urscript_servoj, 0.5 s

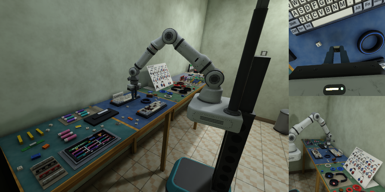R joints -8 47 94 0 39 30, 633 82 71, 0 0 -100, -37 -93 0, 17. Torso joints 592. Base. Camera 35 1050 523, 43 -83 -36, -88 -47 3
servoj([-0.1409, 0.8157, 1.6469, 0.0034, 0.6804, 0.5209])
rq_move(216)
set_torso([0.592])
set_base([0.000, 0.000, 0.0000])

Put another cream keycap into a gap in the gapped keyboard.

servoj([-0.0985, 0.6482, 1.9896, 0.0051, 0.5096, -0.4213])
rq_move(235)
